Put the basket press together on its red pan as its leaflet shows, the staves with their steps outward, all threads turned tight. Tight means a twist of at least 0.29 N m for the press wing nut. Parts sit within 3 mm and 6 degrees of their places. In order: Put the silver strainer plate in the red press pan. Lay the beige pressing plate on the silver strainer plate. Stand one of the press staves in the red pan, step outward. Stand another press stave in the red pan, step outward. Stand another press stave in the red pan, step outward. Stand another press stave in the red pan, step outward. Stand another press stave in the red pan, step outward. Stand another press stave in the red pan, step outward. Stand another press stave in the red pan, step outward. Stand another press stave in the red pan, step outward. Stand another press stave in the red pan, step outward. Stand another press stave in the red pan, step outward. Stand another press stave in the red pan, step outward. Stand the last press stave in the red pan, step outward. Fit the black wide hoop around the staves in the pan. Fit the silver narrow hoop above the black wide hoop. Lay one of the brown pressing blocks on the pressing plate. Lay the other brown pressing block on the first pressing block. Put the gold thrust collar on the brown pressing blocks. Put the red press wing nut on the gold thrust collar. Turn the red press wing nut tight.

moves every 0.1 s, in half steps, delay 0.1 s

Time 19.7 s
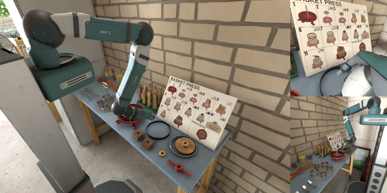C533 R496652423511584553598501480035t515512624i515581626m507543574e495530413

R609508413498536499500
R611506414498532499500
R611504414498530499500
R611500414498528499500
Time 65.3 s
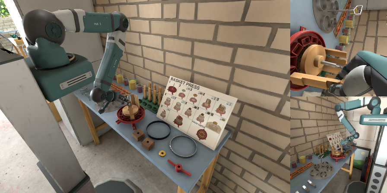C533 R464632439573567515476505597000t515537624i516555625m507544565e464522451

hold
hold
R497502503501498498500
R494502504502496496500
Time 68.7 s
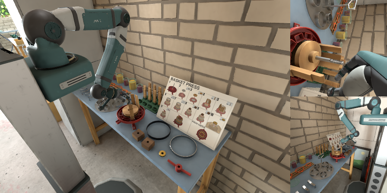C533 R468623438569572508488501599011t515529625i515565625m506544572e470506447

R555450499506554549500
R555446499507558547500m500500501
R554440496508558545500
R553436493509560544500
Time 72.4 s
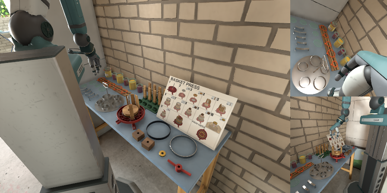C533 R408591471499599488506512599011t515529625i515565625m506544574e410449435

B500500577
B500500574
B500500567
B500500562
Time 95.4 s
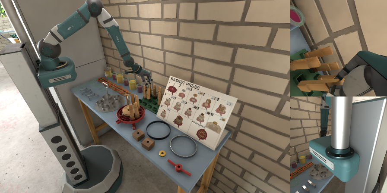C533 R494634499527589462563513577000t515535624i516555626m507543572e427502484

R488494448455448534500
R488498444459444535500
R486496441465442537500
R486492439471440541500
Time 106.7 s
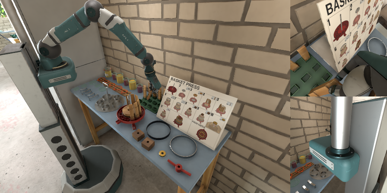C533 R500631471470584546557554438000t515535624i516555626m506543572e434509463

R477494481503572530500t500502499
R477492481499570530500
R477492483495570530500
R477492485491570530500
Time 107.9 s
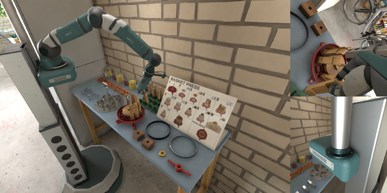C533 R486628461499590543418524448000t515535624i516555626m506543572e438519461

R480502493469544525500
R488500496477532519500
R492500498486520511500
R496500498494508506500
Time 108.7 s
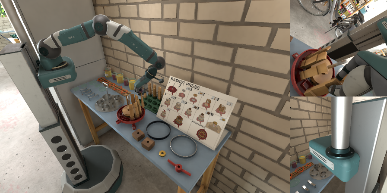C533 R482629459493597524403500474000t515535624i516555626m506543572e441524461

R494502494498502498500t501508498i502491497m500500497
R488506490498506498500t501509498
R482508487496508498500m500500497
R481510485496508498500m500500497
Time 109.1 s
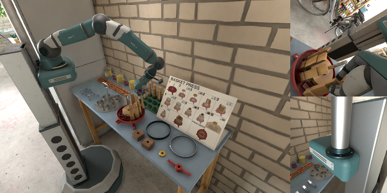C533 R481630458495597523403501476000t516536624i517554626m506543569e440523460

R480510489498506498500m500500497
R482508493m500500497
R488506500m500500497
R494502500498502500500
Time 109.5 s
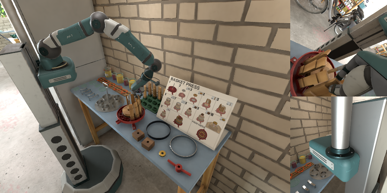C533 R477631455497598522402501479000t516536624i517555626m506543565e439521459

hold
R500500500500500500500m500501499
hold
hold
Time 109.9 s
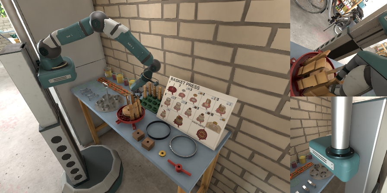C533 R476632455497598521402501480000t516536624i517555626m506544564e439520459

R498500502
R496502502
hold
R498502502
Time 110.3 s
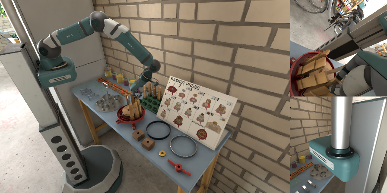C533 R476632456497598521402501480000t516536624i517555626m506544563e439520459

R500506502
R500508502
R500510500
R500510500
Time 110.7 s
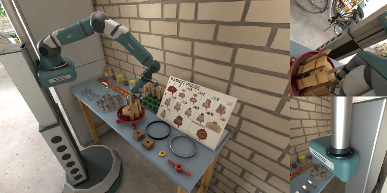C533 R476634456497598521402501480000t516536624i517555626m506544563e439521459

R500508500
hold
hold
hold
R500504504500498500500
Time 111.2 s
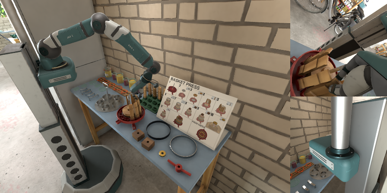C533 R476635456497598521402501480000t516536624i517555626m506544563e440522459

R502508508
R504510510500498500500
R504508508500498500500t501506498i500494498
R504508504t500502499i500498499
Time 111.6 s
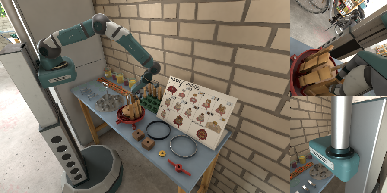C533 R476636458496598521402501478000t516536624i517555626m506544563e440524461

R502506500t500499500i500501500
Rt500497500i500503500
Rt500495500i500505500
Rt500491500i499511499m500500502
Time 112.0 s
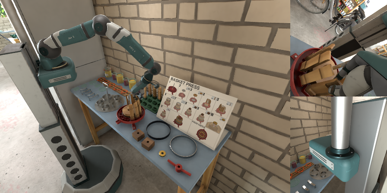C533 R477637458496598521402501478003t515533624i517557626m506544563e441525461

Rt500496500i499508500m500499507
Ri499504500m500500505
Rm500500503
R500492500m500500502e500492500
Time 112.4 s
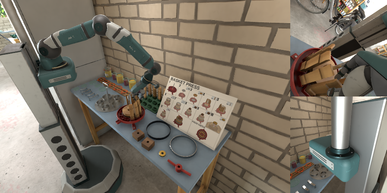C533 R477637458497598521402501478011t515529624i516565626m507544569e441525461

R500480500e500480500
R500466500m500500502e500466500
R500456500m500500502e500456500
R500444500m500500502e498446500
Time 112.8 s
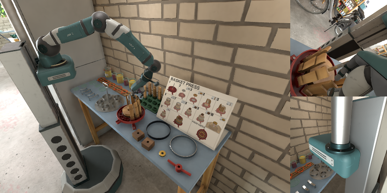C533 R477631458497598521402501478010t515529624i516565626m507543571e440518461

R500442500m500500502e498444500
R500446500m500500502e498446500
R500454500m500500502e500454500
R500454500e500454500
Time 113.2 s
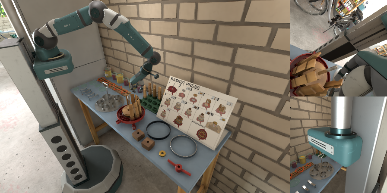C533 R477619458497598521402501478010t515529624i516565626m507543573e440507461

R500456500e500454500
R500452500e500452500
R500452500e500452500
R500452500e500450500
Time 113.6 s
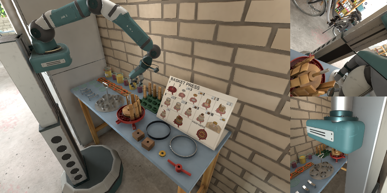C533 R477610458497598521402501478010t515529624i516565625m507543574e440498461

R500456500e500454500
R500464500e502460500
R500478500e502474500
hold
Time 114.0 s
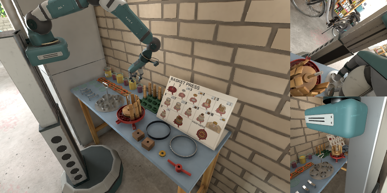C533 R477602458497598521402501478010t515529624i516565625m507543574e441490461

hold
hold
hold
hold
R500504508508488492500
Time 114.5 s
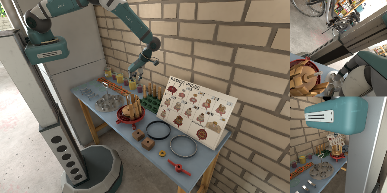C533 R477602458497598521402501478010t515529624i516565625m507543574e441490461

R501510516519472485500
R503516524529454477500
R503522530533444473500
R505524534533436471500
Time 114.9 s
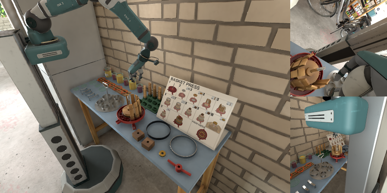C533 R477605462501594535411517457010t515529624i516565625m507543574e439485462

R507526534531432469500
R509526534529430469500
R509526534525430471500
R509524534521428471500
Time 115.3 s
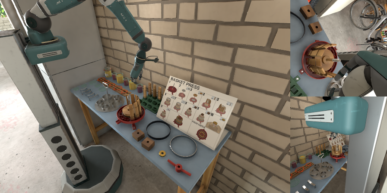C533 R479610470498584554446545429010t515529624i516565625m507543574e438482465

R511524536517426471500
R511524536515426471500
R511524538511426470500
R511522538509426470500
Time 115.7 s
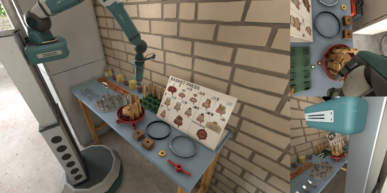C533 R480615478484579560498560420010t515529624i516565625m507543574e438482468

R511522538505426470500
R509522540503424472500
R509522540499424472500
R506522542497424472500
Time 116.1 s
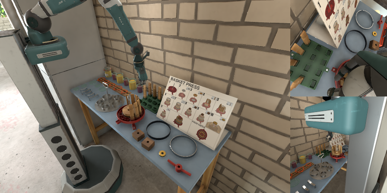C533 R482620485470582549550558435010t515529624i516565625m507543574e438483473

R506522544493424470500
R506520544491426470500
R504518544489426470500
R502518544487428470500
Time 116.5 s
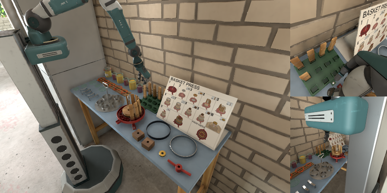C533 R484624493467590527587541471010t515529624i516565625m507543574e438486479

R502518546483428469500
R500516546481428467500
R498514546479428467500
R496516544477430465500
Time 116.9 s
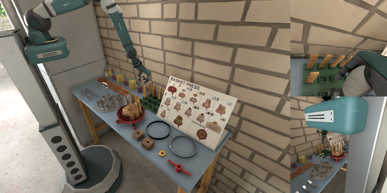C533 R485628501481598501597519517010t515529624i516565625m507543574e438489486

R498520544477432463500
R496528544475436463500
R495536540475442465500t500505500i500495500
R497548530481458473500
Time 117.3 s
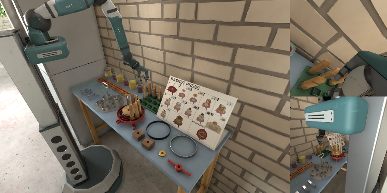C533 R485633509510598481581503558010t515529624i516565626m507543574e438496493

R497556518489476484500i500494500
R500556508494490494500t500504500i501495500
R498546504t500504500
R498526502t500501500
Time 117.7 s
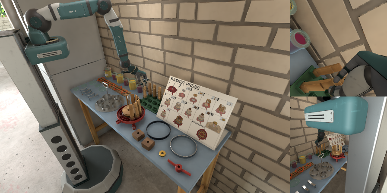C533 R486644512523594476571501570001t516535624i516558626m507543574e439507495

Rt500501499i500497499m500500499
Rm500500498
hold
R500496500t500502500
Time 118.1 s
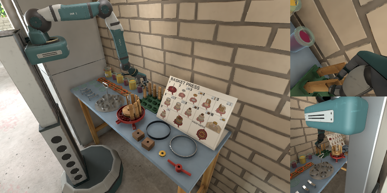C533 R486646512523594476571500570000t515535624i516556625m507543573e439508495

R500476500
R498454498502502500500
R490438490506512506500m500500499
R481438477514524512500
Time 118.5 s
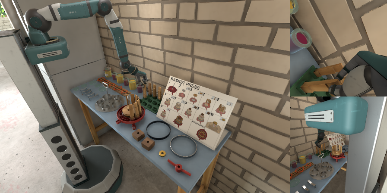C533 R485640512523594477572500569000t515535624i516556625m507543572e438501495

R467456461521540519500
R456478448529554523500
R450492442533562523500
R450496440533564519500
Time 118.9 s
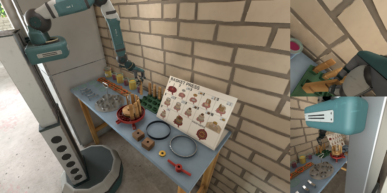C533 R477632504504599489590501544000t515535624i516556625m507543571e438492489

R448494440534564513500
R444490440536564507500
R442486442536564503500
R438486444538562499500
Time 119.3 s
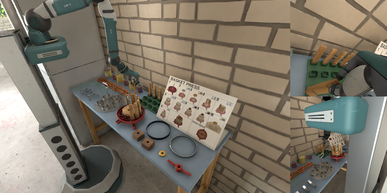C533 R465630494497599515600503501000t515535624i516556625m507543571e439490481

R438488444538562493500
R438492442538560487500
R442498438539558481500
R448504434539558475500
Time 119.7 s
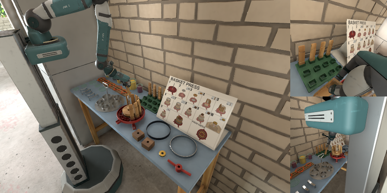C533 R454627483515591539591503459000t515535624i516556625m507543571e442497473

R458510434537554471500
R468514439531546469500
R480514451523534475500
R487510466515522481500
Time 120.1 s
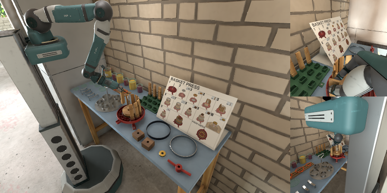C533 R447628471546574549572501430000t515535624i516556625m507543571e444517461

R495506482506512488500
hold
Ri500499500
hold
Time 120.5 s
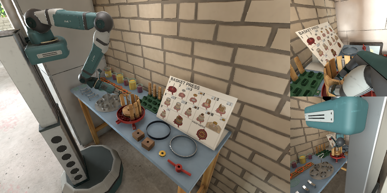C533 R446629468555568548566500425000t515536624i516556625m507543571e444521459

Rt500503499i500497500
R504502500t500507498i501493498m500500498
R510506500498498502500i501492497m500500497
R514508497t501508498i502492497m500500497
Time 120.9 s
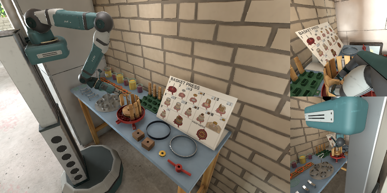C533 R447629468555568548566500425000t515536624i516555626m507543570e444521459

R516508493496500502500t501509498i501493498m500500497
R514508491m500500497
R510506492m500500497
R506504494500502500500i501491497m500500497
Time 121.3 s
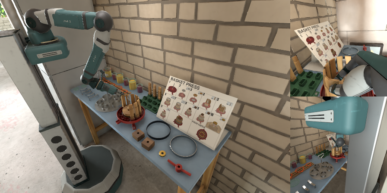C533 R450631467554570547567499426000t515537624i516556626m507544566e444520458

hold
hold
Rm500501499
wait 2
R500502494502504500500
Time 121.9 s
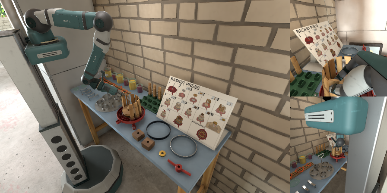C533 R450632466554570547566499425000t515537624i516555626m507545563e444521458

R498502488506508500500
R499502486506508500500
R498502490504506500500
R498506494
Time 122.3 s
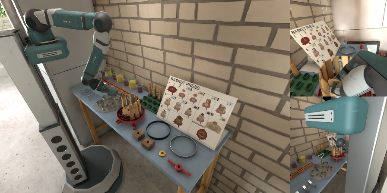C533 R450632464557568547563501422000t515537624i516555626m507545563e444521456

R498508498
R500510500
R500512500
hold
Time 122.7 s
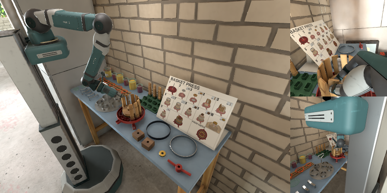C533 R450634464557568546562502422000t515537624i516555626m507545563e443523455

hold
hold
R500504500
R500508502
R500510502
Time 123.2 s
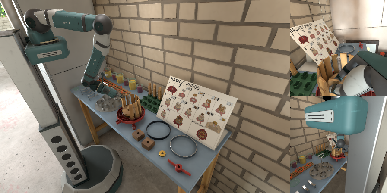C533 R450635464557568546562501422000t515537624i516555626m507545563e443524455

R500510502t501506498i501494498
R500508502t500502499i500498499
R500506502t500499500i500501500
R500504500500500500500t500497500i500503500
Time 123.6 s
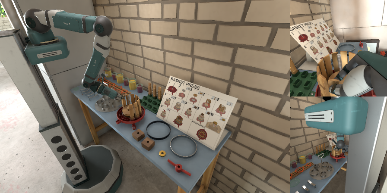C533 R450637464557568547562502422000t515536624i516556626m507545563e443526456

Rt500495500i499505500
Rt500491500i499510500m500500502
Rt500495500i499507500m500499507
Rm500499505
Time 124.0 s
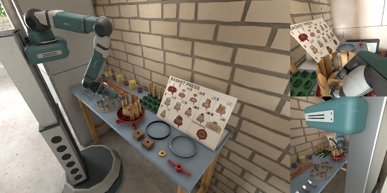C533 R450637464557568547562502422009t515529624i515563626m507544565e443526456

R500494500
R500472500m499500502
R506450504496496500500
R527444517484484503500m500500502
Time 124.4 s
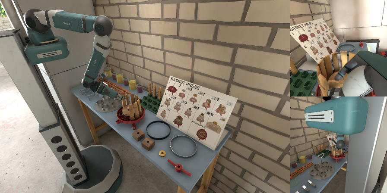C533 R450634464556568547563502422011t515529624i515565626m506543570e444521456

R551454532470468507500m500500502
R571478543460458509500m500500502
R580500549454450508500m500500502
R584510551450448508500m500500502
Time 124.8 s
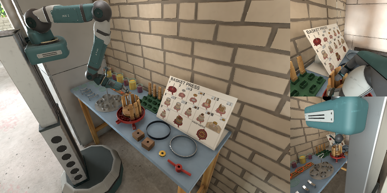C533 R460627470543580541579489440011t515529624i515565626m506543572e444506463

R584510553450448508500m500500502
R582508555450448506500
R582508555450446504500
R582508555450448504500
